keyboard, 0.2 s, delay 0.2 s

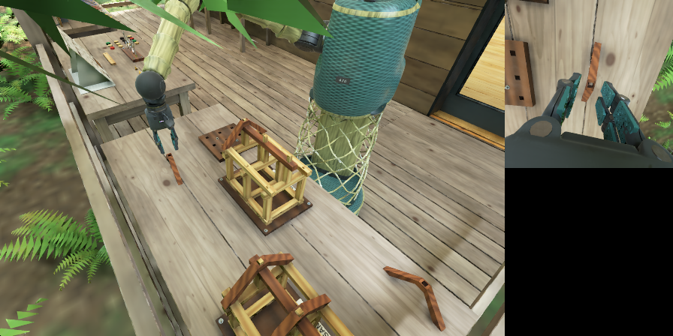R -312 613 767, 1 100 -1, -91 0 -42, 38. Base. Camera 743, 0 69 72, 100 0 0

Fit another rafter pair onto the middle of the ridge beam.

> f3
